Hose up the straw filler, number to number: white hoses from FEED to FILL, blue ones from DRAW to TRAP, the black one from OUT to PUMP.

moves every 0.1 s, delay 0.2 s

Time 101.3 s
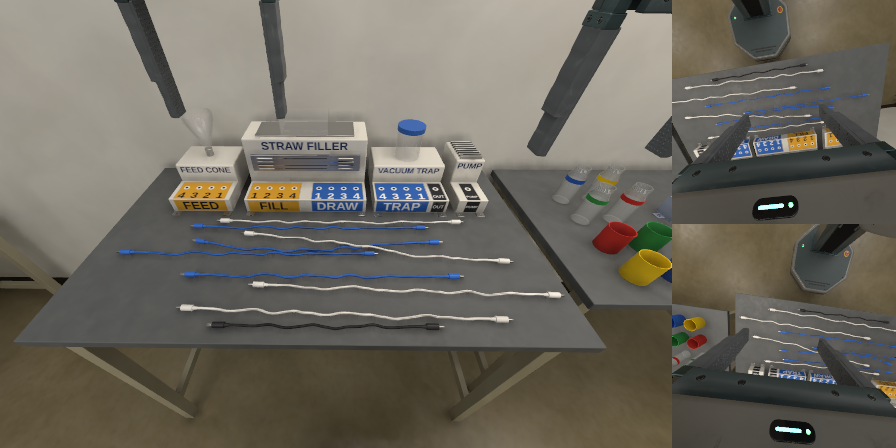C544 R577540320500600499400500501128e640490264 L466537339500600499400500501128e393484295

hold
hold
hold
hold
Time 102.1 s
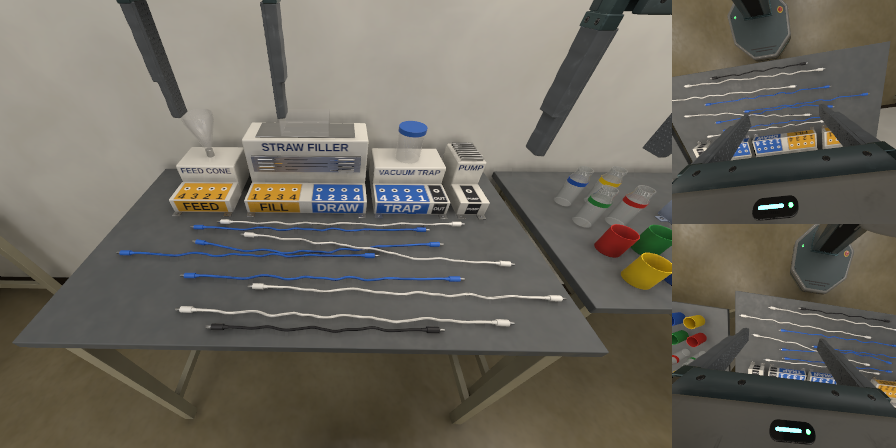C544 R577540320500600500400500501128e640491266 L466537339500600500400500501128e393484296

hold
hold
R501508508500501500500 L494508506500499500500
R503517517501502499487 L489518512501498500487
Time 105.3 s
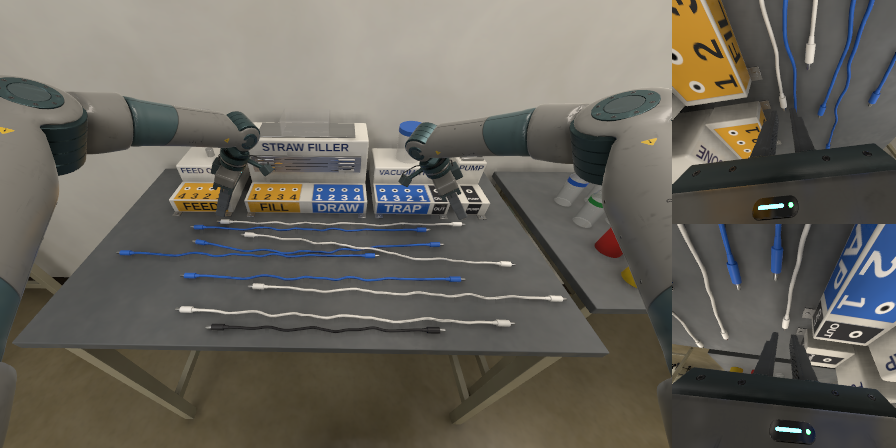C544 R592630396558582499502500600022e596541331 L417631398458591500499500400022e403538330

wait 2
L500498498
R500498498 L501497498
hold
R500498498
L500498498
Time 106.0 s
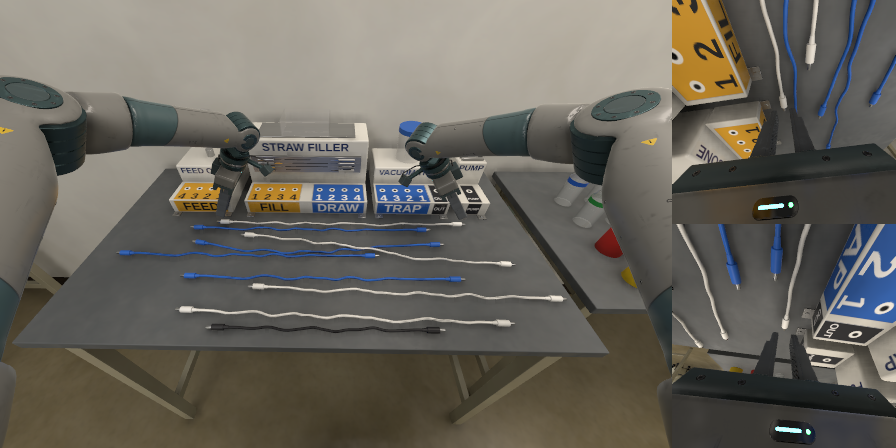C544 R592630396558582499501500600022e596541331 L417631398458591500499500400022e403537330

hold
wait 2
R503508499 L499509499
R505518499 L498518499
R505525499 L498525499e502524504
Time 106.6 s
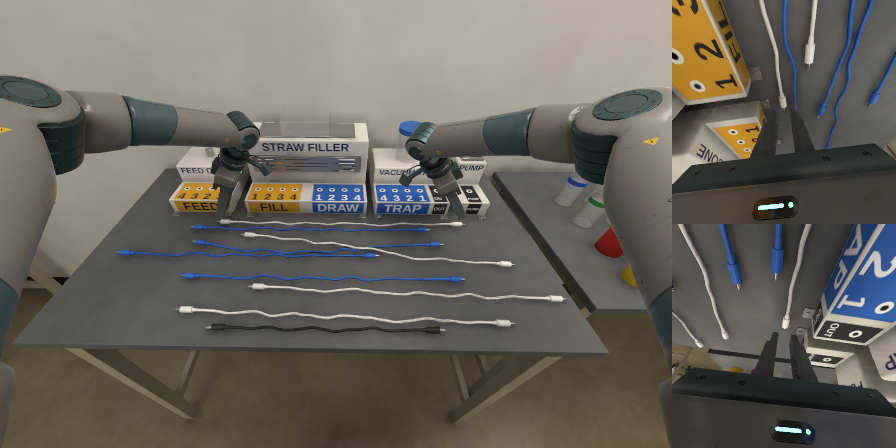C544 R592630396558582499501500600022e596541331 L417631398458591500499500400022e403537330

R503525499 L499525499e501527504
R501521498 L500521499e501525503
R500515498 L500516499
R500509498
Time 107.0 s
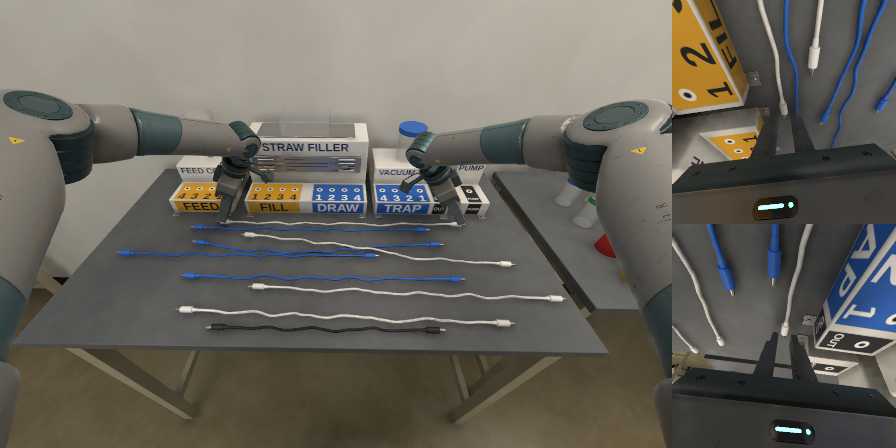C544 R593638396558582499502500600022e596546331 L416639398458591500499500400022e403544330

hold
hold
R501500499500500501478 L500500498500500500478
hold
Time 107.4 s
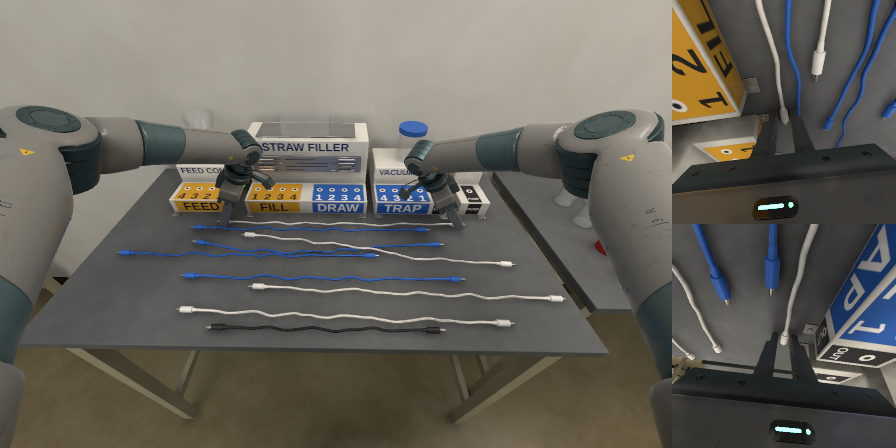C544 R593641396558582499501500600022e595548332 L416642398458591500499500400022e403546331

hold
hold
hold
hold
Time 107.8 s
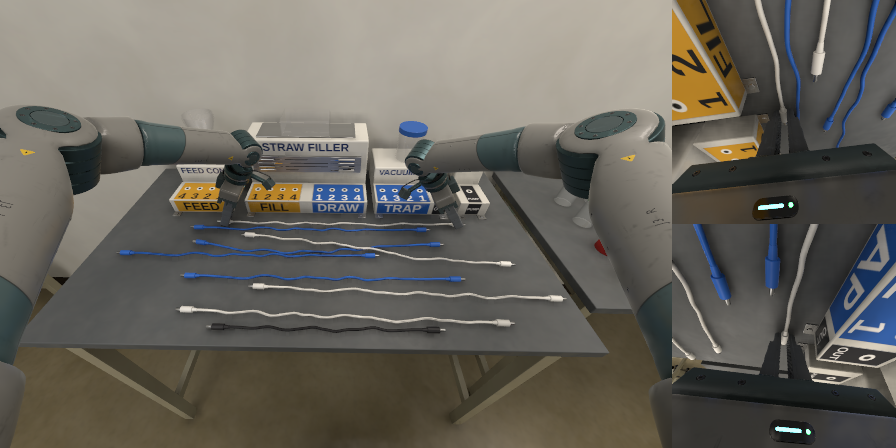C544 R593641396557582499502500600012e596548332 L416642398458591500499500400012e403546331

R501488499 L500488499
R501475499 L500475499
R499454499500502500500 L498454499500498500500
R495441497500505501500 L496441497500495499500
R488437494501513504500 L490437493500487495500
R480441490501520509500 L486441490501480491500
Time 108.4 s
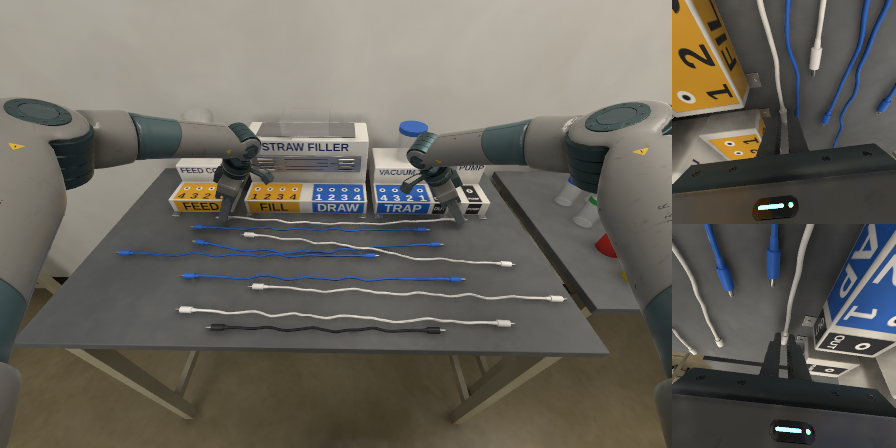C544 R593632396557582499502500600012e597541330 L416633398458591500500500400012e401540329

R471451485502525514500 L482451485502475486500
R464459481504527518500 L482459482504473483500
R458466478507527520500 L482466478506473480500e453488470
R453470476509526521500 L484469476508474479500e448490464
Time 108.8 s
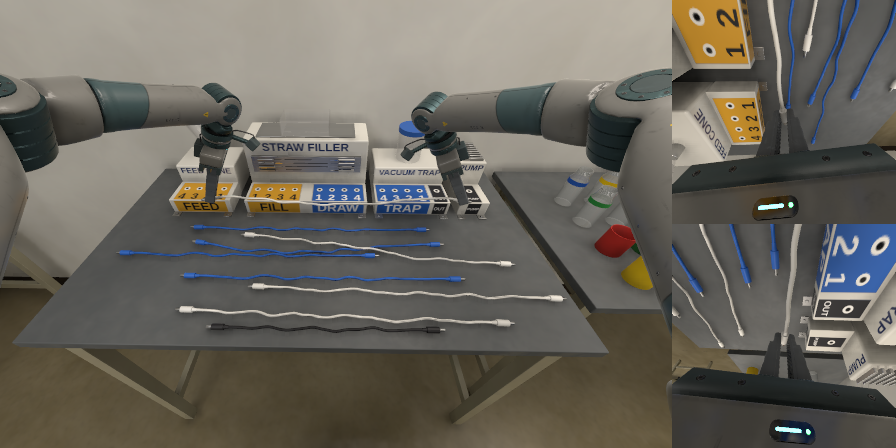C544 R586614393546588489524500597012e598532328 L411614395469595493522500402012e391532323

R449473476510524521500 L486473475510476478500
R446476476511523520500e523485485 L488475477511477479500
R444479477512523520500 L489477478512478480500
R442480478514522519500 L491479478513478481500
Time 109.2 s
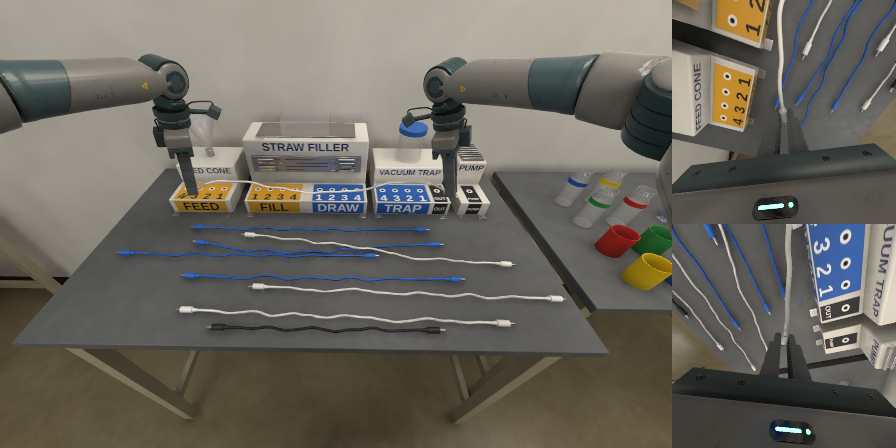C544 R571604386521597489551499586012e607527323 L406605388494600498550501413012e373529309

R440481477516521519500 L491479477515480482500
R438481476517518519500 L491480476516482482500
R435481476519514519500e517490486 L488480475518487481500
R432482477520509519500e511490489 L487481476520491480500
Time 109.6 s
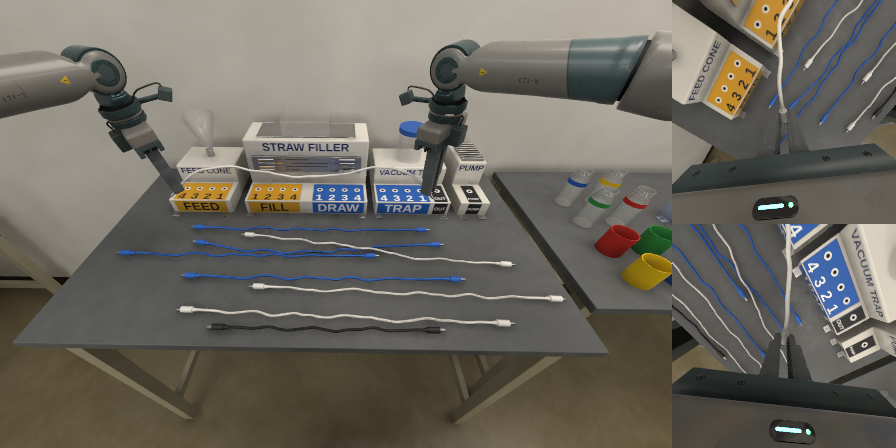C544 R552598379499600502571499570012e615522317 L403598381513598514570501428012e355532290

R431484481522505519500e506493493 L485483480521495480500
R430486485522502519500e500497499 L486484485522498481500
R428488491522500519500e491501506 L489486490521499482500
R426489495521499518500 L495488495520500483500
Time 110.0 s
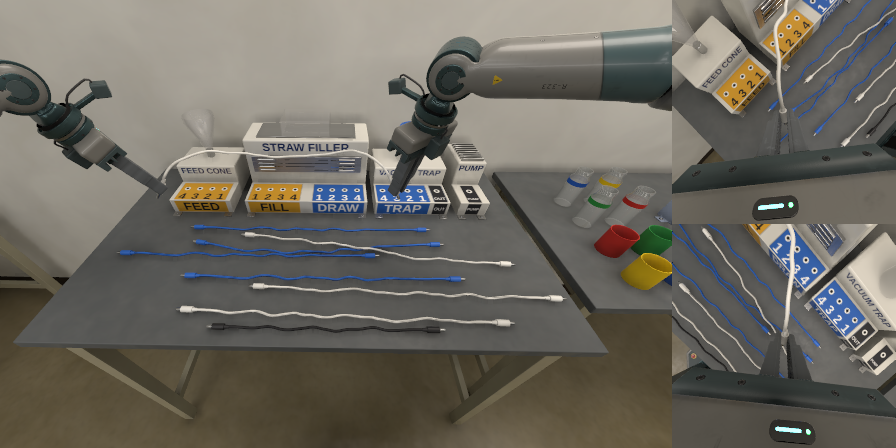C544 R530592373481594527579499562012e618519315 L398592374531587538577500436012e342542268

R422491499518499516500 L500491499518500485500
R419493503515499513500e455512529 L502492503515500487500
R419495508512499510500e444511531 L503494508512500490500
R421496514509499508500e436511530 L504495513509500493500
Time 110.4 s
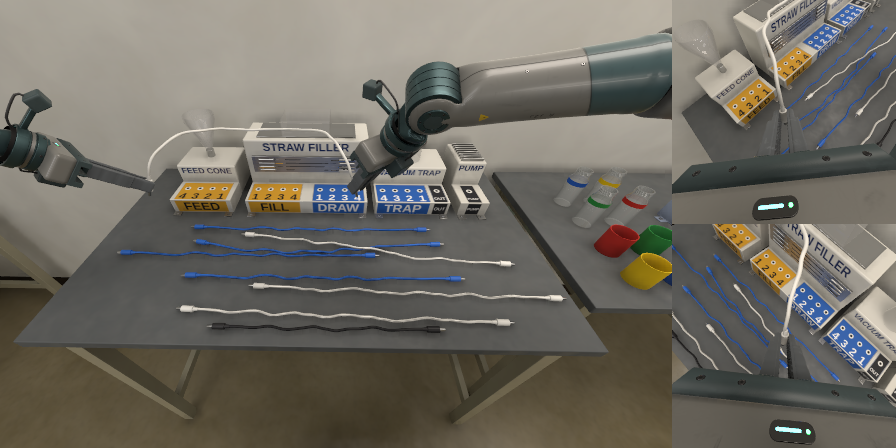C544 R505589372464581547579500562012e609520321 L396589373546569556577500436012e337549254

R422497521506500505500e431509527 L505497520506500496500
R423498528504500503500e426510524 L507498526
R427501534e425511520 L510501532
R431504538502500501500e426515516 L513504536501500499500
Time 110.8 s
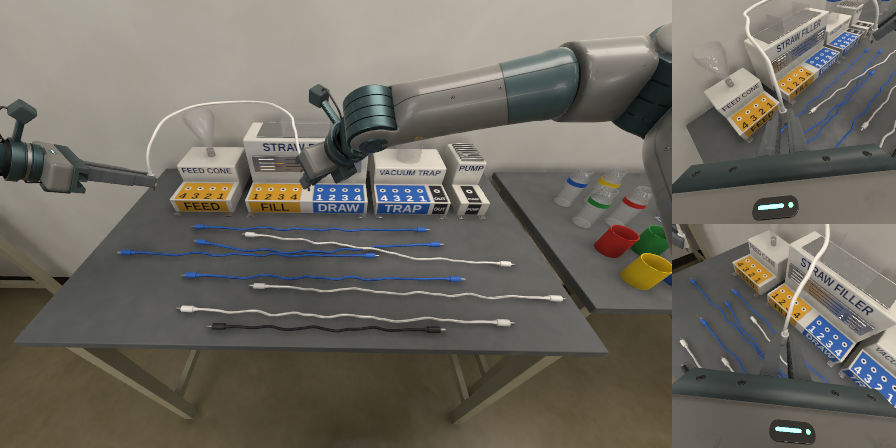C544 R478588377458573553578500562012e587523330 L397588378551559562577500436012e338550255

R435509543502500502500e431519512 L518509541502500499500
R438514547503500503500 L522515545503500498500
R445521552505500504500 L526523549504500497500
R453528556506500504500 L526530554505499496500
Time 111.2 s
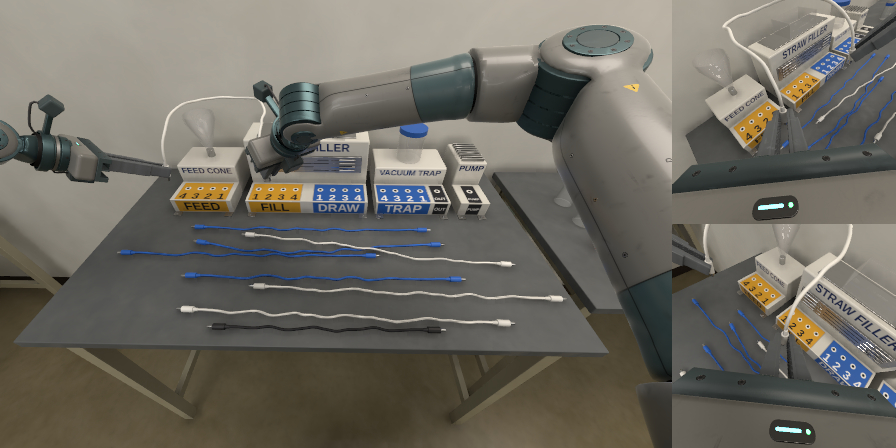C544 R455590389457572554578500562012e564528334 L402590390552558562577500436012e342548268

R468535561508500505500 L523537558506499495500
R481540562508500506500 L518542560507499495500
R493543558509500506500e472552501 L512544556508499495500
R500543550508501506500 L507545548508499495500
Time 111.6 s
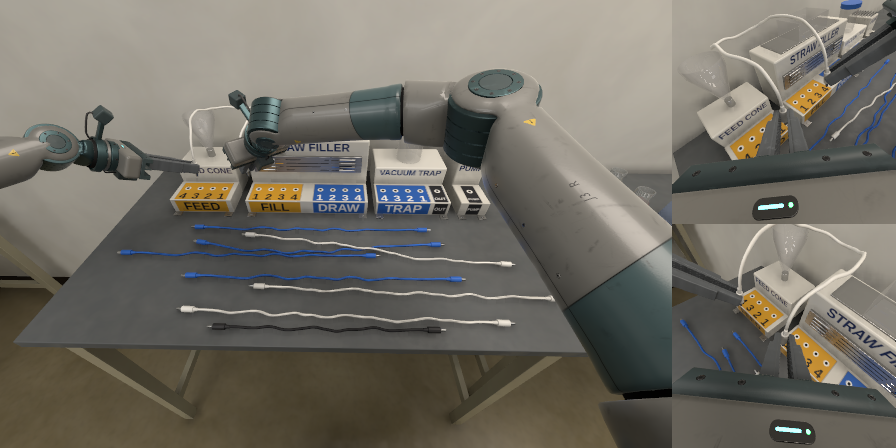C544 R439600408453567558578501562012e548543336 L409601408555552565577499436012e350554285

R502538535507501504500 L503541533507499495500
R504532522505501503500 L500534519
R503520510 L500521508
hold
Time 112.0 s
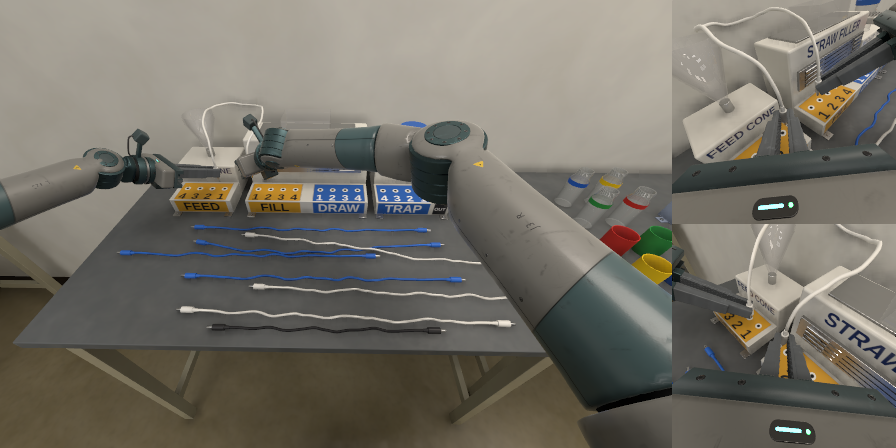C544 R437614423450559563578501562012e542557335 L412616423558544569577500436012e357570294

R503502500501500500500
L501499499
hold
hold
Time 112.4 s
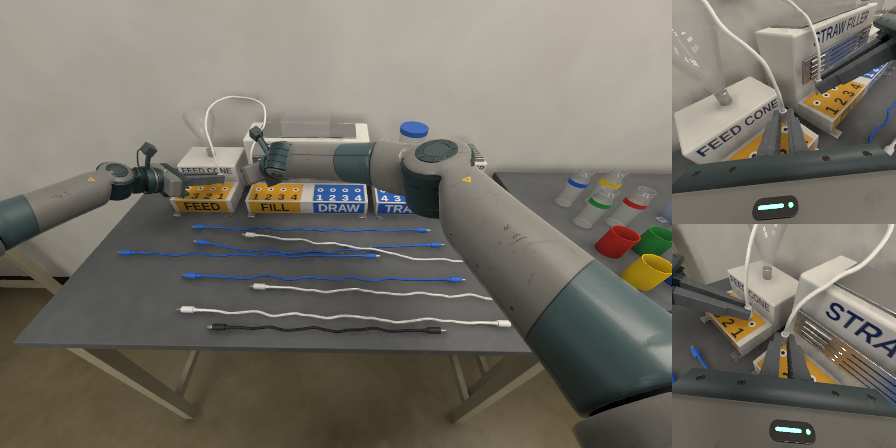C544 R437618425449557564579500562012e541560335 L411620425558542570577500436012e358573295

hold
hold
R503499498 L502497499
hold
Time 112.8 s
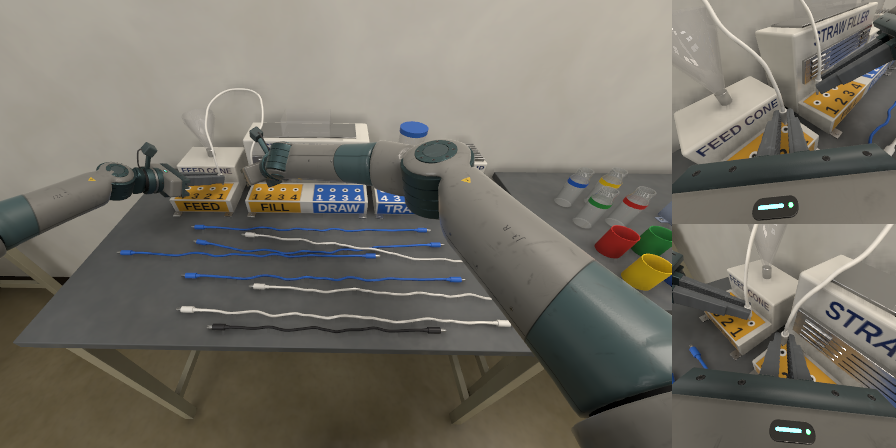C544 R437618425449557564578500562012e541560335 L411620425558542570577500436012e359573295

R503499498
hold
hold
hold
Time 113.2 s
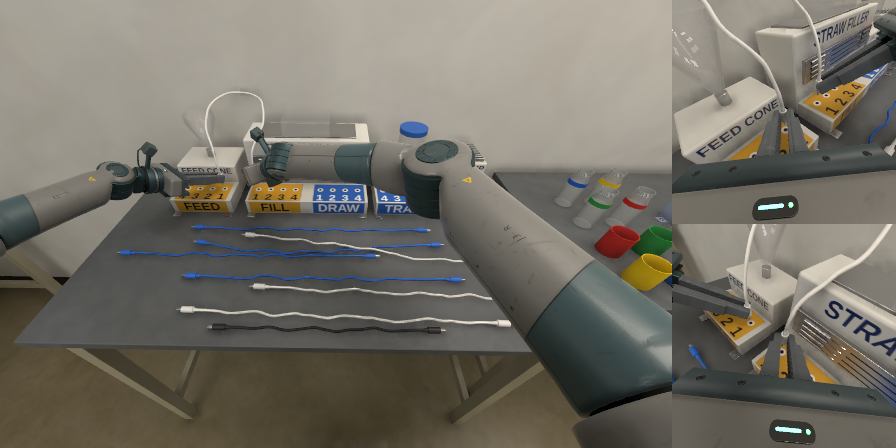C544 R438618425449557564579500562012e542560335 L411620425558543570577500436012e359572295

hold
R502506497 L500503499
R503513497 L500508499
R503518497 L500512500
R502516498 L501512500
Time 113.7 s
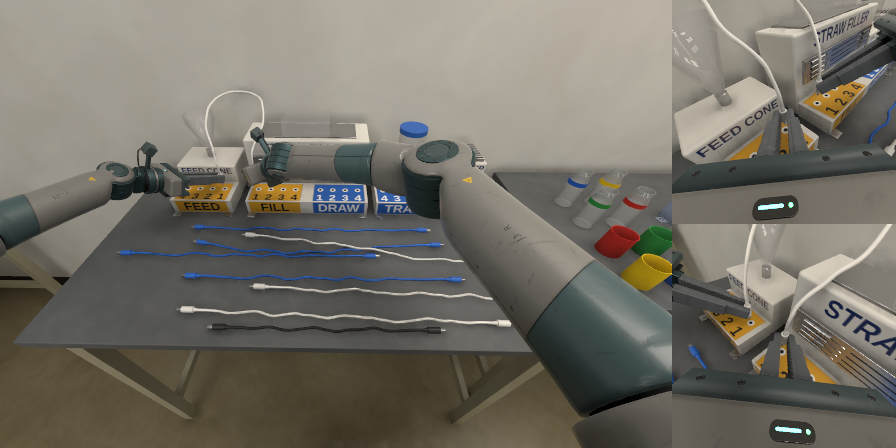C544 R438619425449557564578500562012e542561335 L411620425558543570577500436012e359573296

R502513498 L501512499
R501512498500500499500 L501511498
R501512498499500499500 L501512498499500501500
R501512498 L501514498e506504506
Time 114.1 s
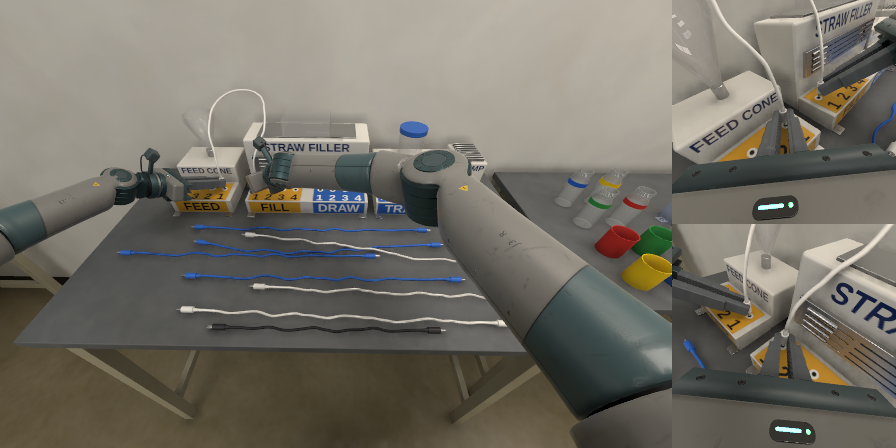C544 R438625425449557564579500562012e541565335 L411625426558542570577500436012e360576296

R501512498498500499500 L501513498498500502500e505502506
Le504501505
L501510498
hold
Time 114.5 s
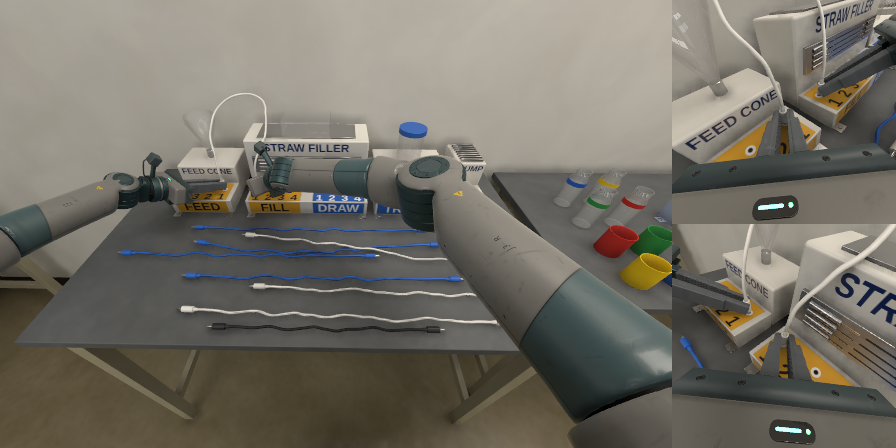C544 R438627426449557564578500562012e540566335 L411626427557542571577501437012e360577297

hold
R501515498498500498500 L501516498496501502500
R501522498496500497500 L501523498495501503500
R501529498495500496500 L501530498494501504500
R501534498494500495500 L501536498494500505500
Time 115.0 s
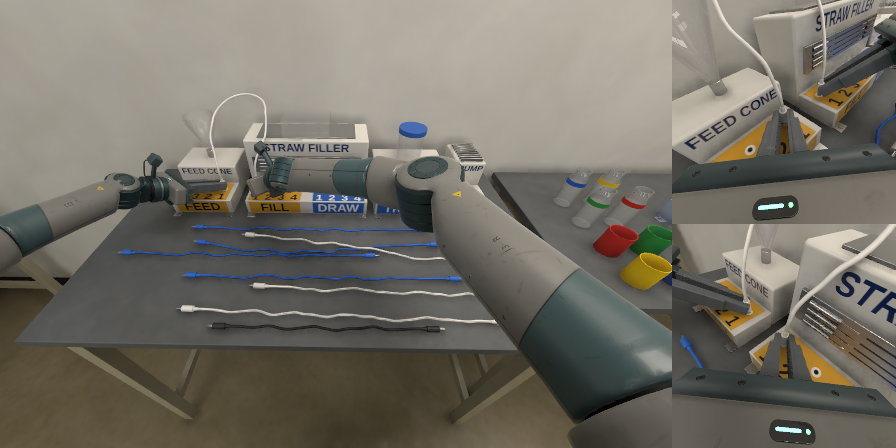C544 R438627426449557564578500562012e539567336 L410626427557542570577501437012e360578299

R501534498 L501536498
R502531498 L501531498
R502523498496500497500 L501522498495502502500
R502513498498500498500e504497501 L501512498496502501500
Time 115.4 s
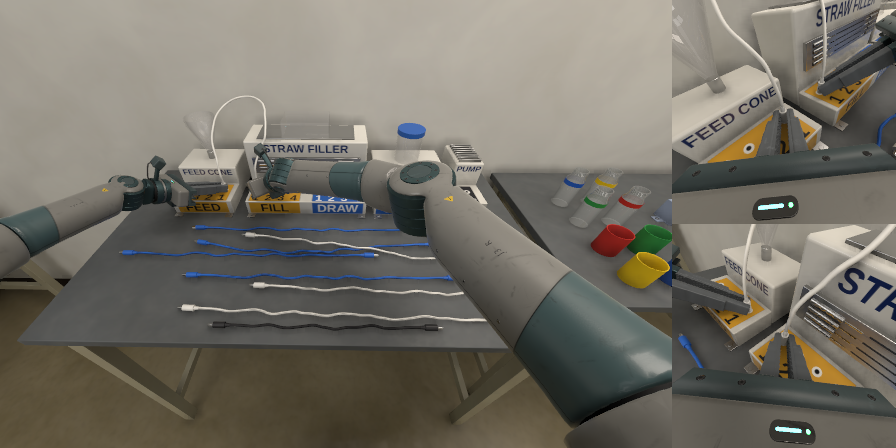C543 R437629429449558564578500562012e535569337 L410628429556543571578501438012e361579302

R501505498499500499500 L501504498498502500500
R501498498500500500500 L501497498499501500500
R501497498501500501500 L501495498
R501496498 L501495498500500500500
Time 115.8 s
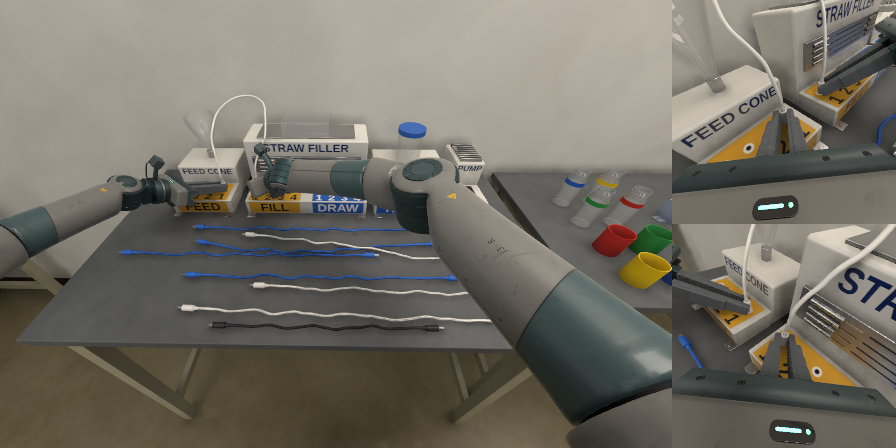C544 R438628427449558564578500562012e538566336 L410628427557542570577500437012e360578298

hold
hold
hold
L501497498
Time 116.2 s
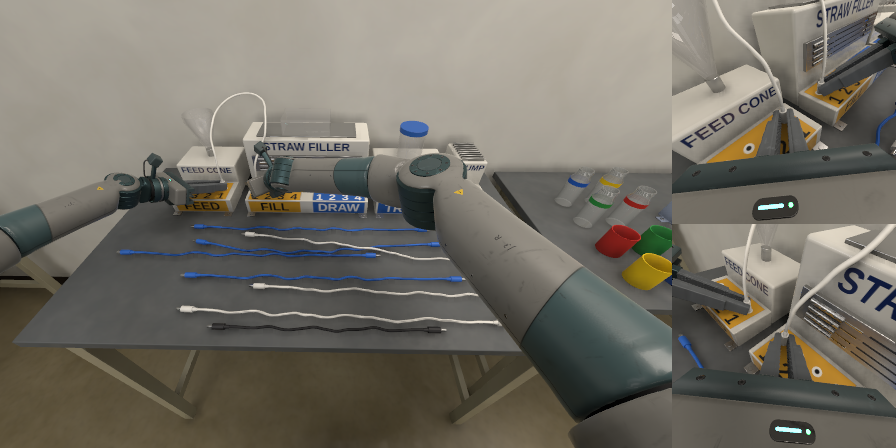C544 R438628425449558564578500562012e541565334 L411627426558543570577500436012e360577296

hold
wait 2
R501496498501500501510 L501497498500500500510
hold
R502499497 L501498497
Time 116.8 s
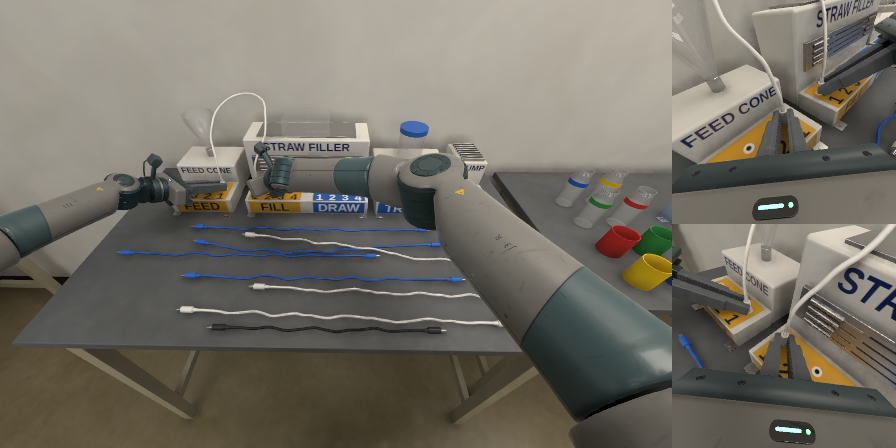C544 R438628425449558564578500562013e541565334 L411628425558542570577500436013e360577296

R507497492500500500500 L498498494
R514490485 L493493489
R528481474500500499500 L487487480500501501500
R540476465499499498500 L483481471500502503500
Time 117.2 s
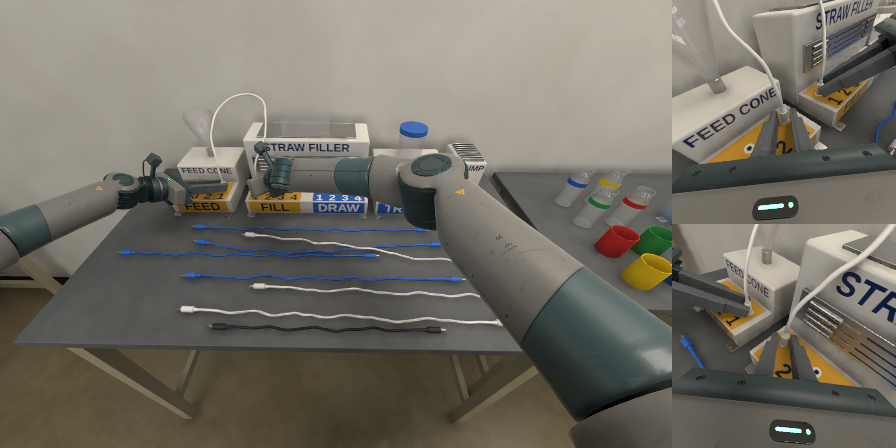C544 R439627424449557564578500562022e544564335 L411627425558542570577500436022e359576295

R555477461498498496500 L486481466498504508500
R565481461496496493500 L491483465495507513500
R572487463493494489500e562454497 L499487469493509517500e492477495
R575492466491493486500e554445493 L505491473492510519500e497464503
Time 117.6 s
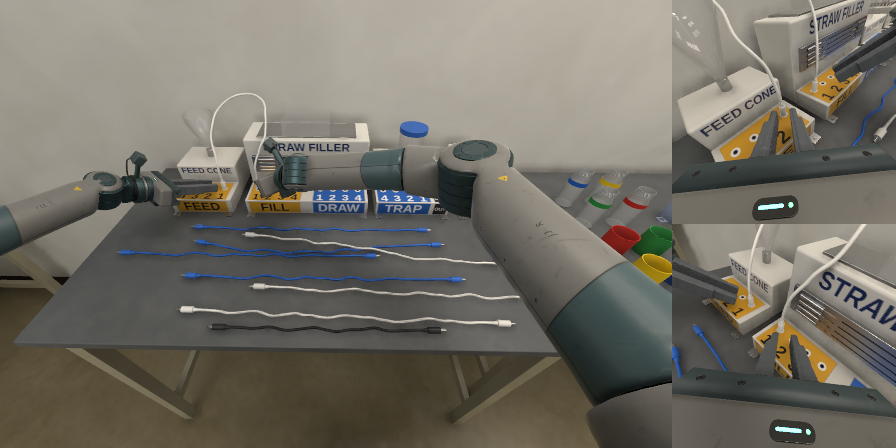C544 R452619414450559563578498563022e565557337 L405622416557546568576503435022e353569288

R577495468489492482500 L510494476491510520500
R577497468488491480500 L512494479491510521500
R577497469488490479500 L515496480491510521500
R577498470488489479500e534465485 L516497482491510521500
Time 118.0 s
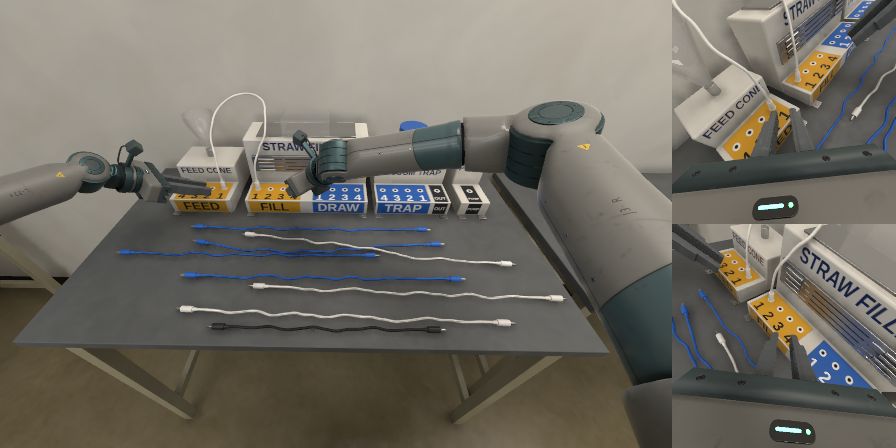C544 R476616404456572554572492569022e583539334 L407618408553563557566512426022e352557288

R576499471487489479500e533471484 L516497483491510521500
R577499471487490479500e529476485 L517498484492510521500
R576500471487490479500e527482486 L518498484492510521500
R577500471488490479500e525484486 L519498484492510520500
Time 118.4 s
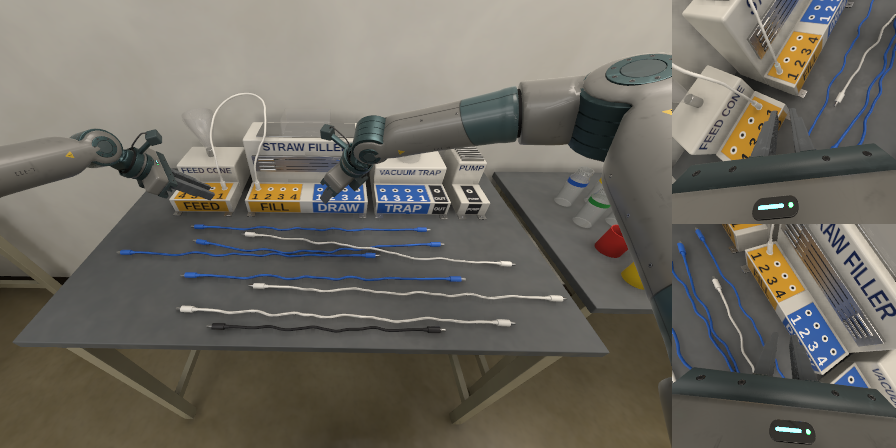C544 R501616395469586540561486578022e595528329 L412618402541580544553518417022e355548294

R577501472488490479500 L519498485492510520500
R577501472488490479500 L518500485491510520500
R577501473487490479500 L519500486491510520500
R576502473487490479500 L519500486491510520500
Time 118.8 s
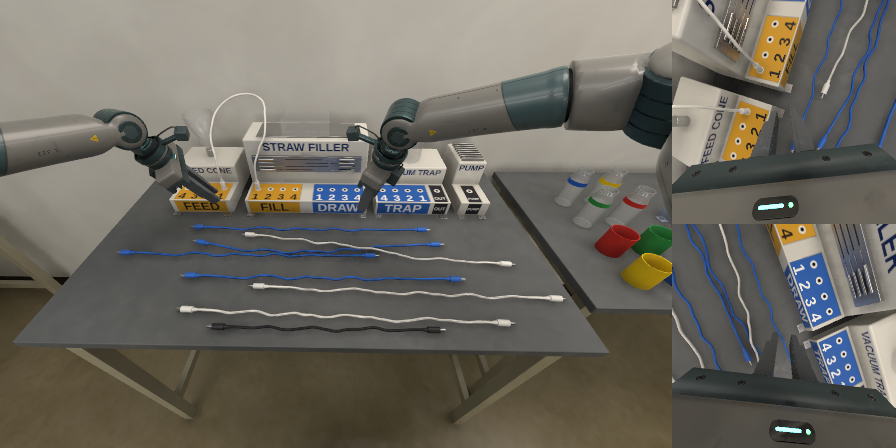C544 R526616386487596526548483586022e604523324 L418618397526591533539521410022e362540302

R577502473487490479500e514492490 L519501486492510520500
R577503473488490479500e512492491 L519501487492510521500
R577503473488490479500 L520502487492510521500
R576504473488490479500e516506493 L520503487492510521500
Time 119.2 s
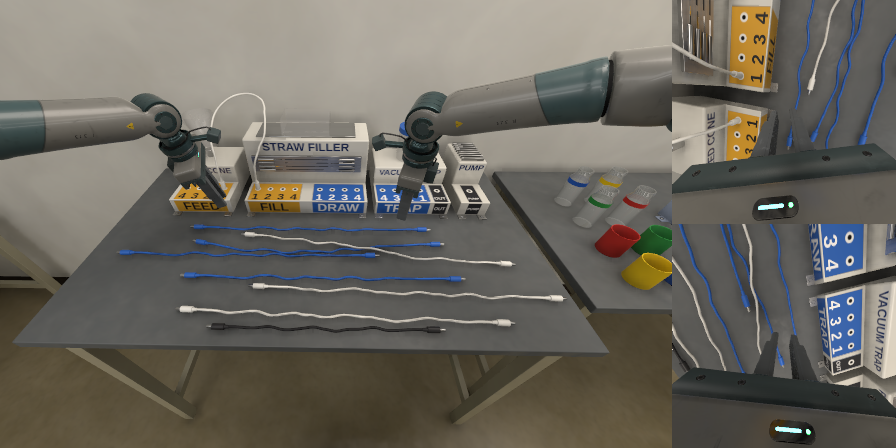C544 R551617378508599513534486593022e610520320 L423618393508597521524519405022e373534311

R577506474488490479500e518512494 L519504487492510521500
R576508474488490479500e522521494 L519506487492510520500
R576510474489491481500e525521491 L519507488492510520500
R576512474491493483500e532528487 L518510488492510519500
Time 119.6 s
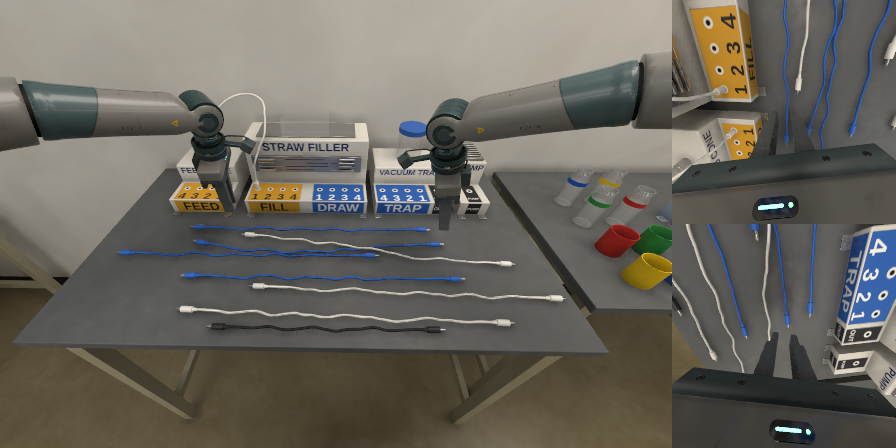C544 R575618370530596502520491598022e617522316 L430620389486598512508513401022e387529320

R572515476493495487500e535528483 L518514488492509518500
R566519477495496491500 L517519489493508516500
R551522482497497494500 L514521491495506512500
R534523487e518522490 L508521494497504508500
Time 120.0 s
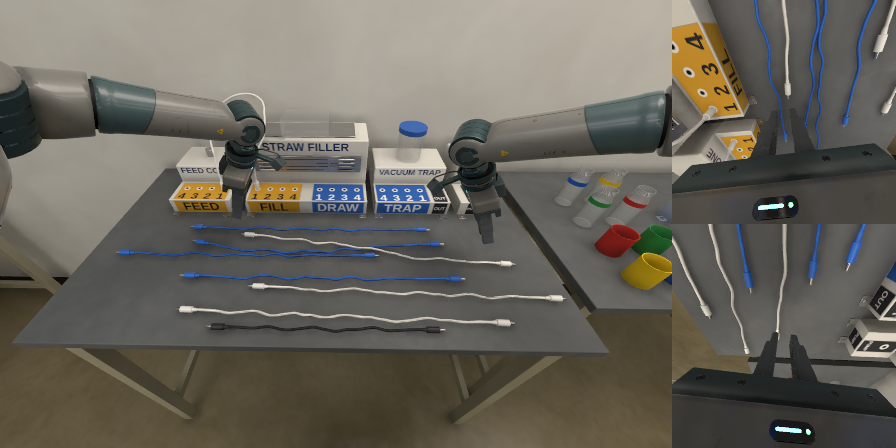C544 R600623362546589496511498599022e629531310 L436624386466594506495504400022e402530328

R517517493 L503515496
R507509496 L500509498
hold
hold
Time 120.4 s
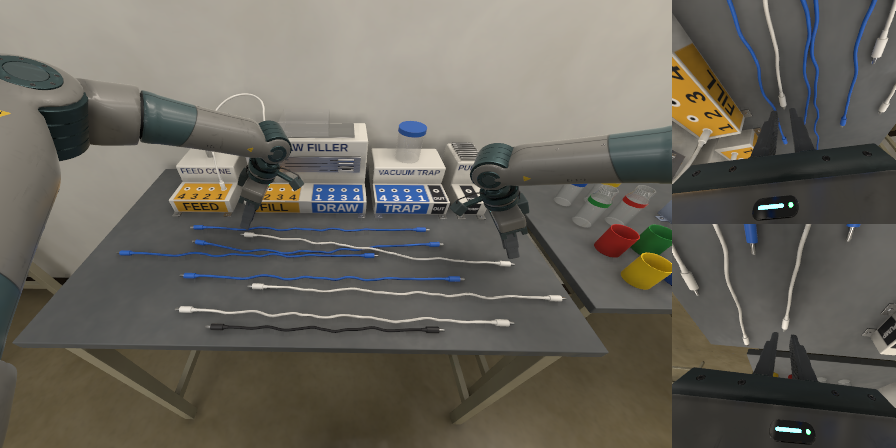C544 R611630358549587496509500600022e634536307 L438630384458591504491500400022e408533331

hold
hold
hold
hold
R498499500 L498500499
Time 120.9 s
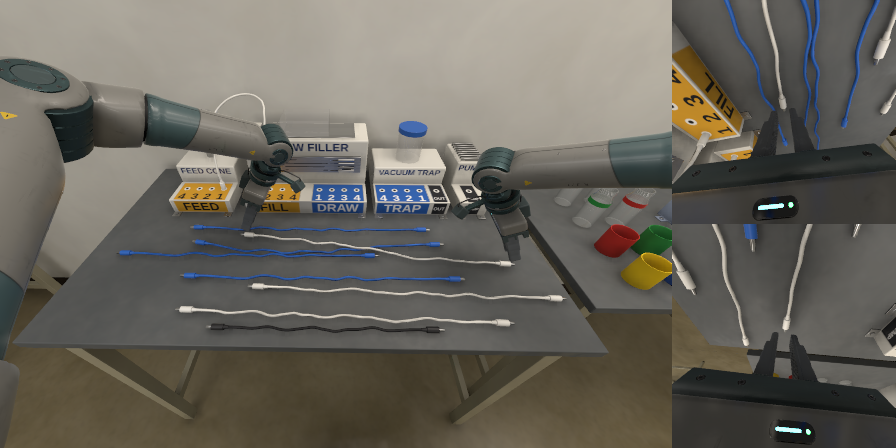C544 R612631358550587496509500600022e634536307 L439631384458591504491500400022e408533331

R497499500 L497500499
hold
hold
hold
hold
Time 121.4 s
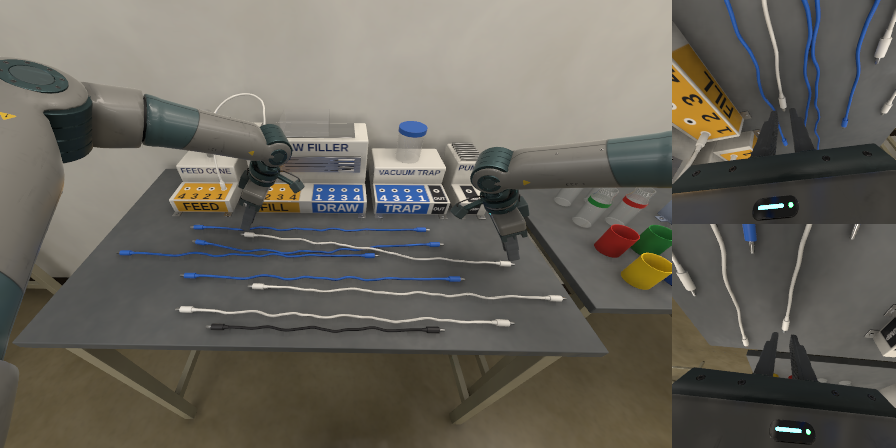C544 R611631359550587496509500600022e634536307 L438631384458591504491500400022e408533331

R501508499 L499509498
R503518499 L498518498
R503525499 L497525498
R502525500 L498525500e506514504
R500520499 L499521499e506513504
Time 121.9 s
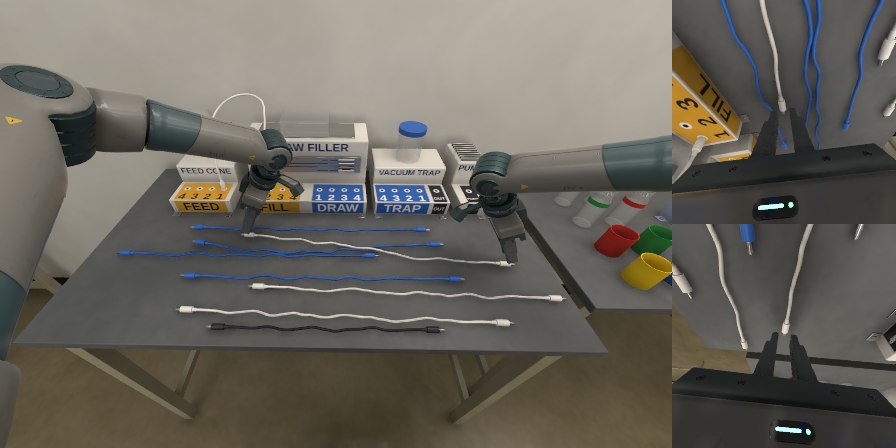C544 R612635359550587496509500600022e634539308 L438636384458591504491500400022e408536332

R499515499e497515505 L500516499
R499508498e499513503 L499509499
R500504498500501500500e498509503
hold
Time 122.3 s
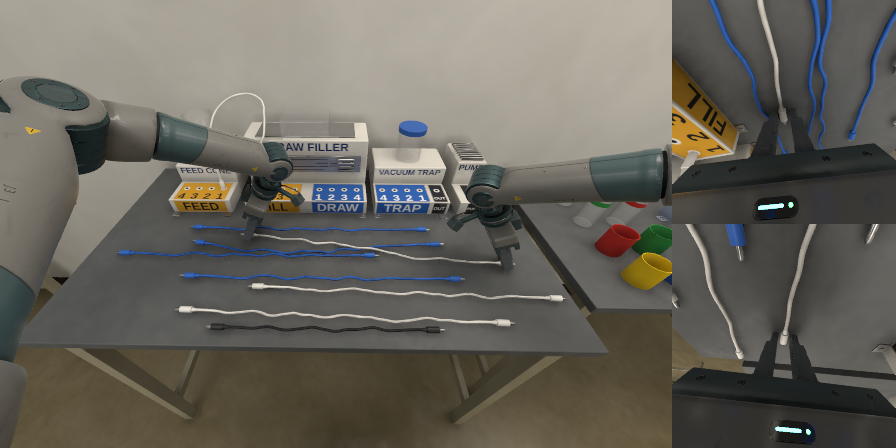C544 R612641359550587496509500600022e633543309 L438641384458591504491500400022e409539333

R500502499500500500478 L499503499500500500478
R500502499500500500500
hold
hold
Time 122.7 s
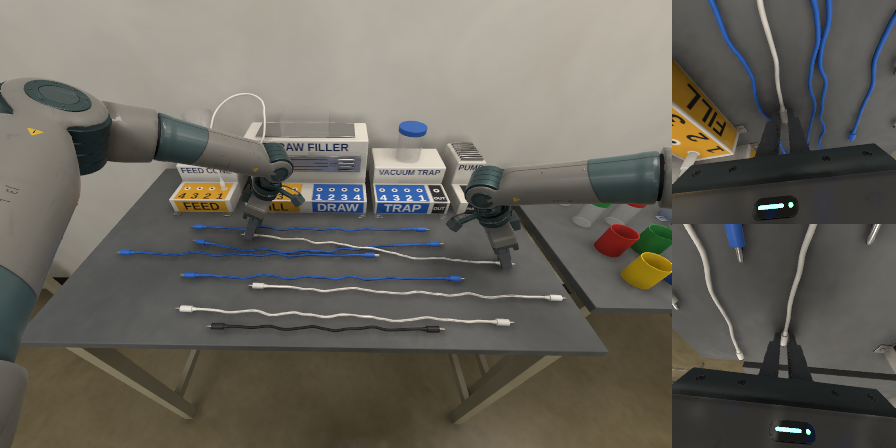C544 R612641359550587496509500600012e633543310 L438641384458591504491500400012e409539333

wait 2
R500489500 L499490499
R500476500 L499477499
R497455499500502500500 L497455499500498499500
R493440498500505501500 L494440497500494499500
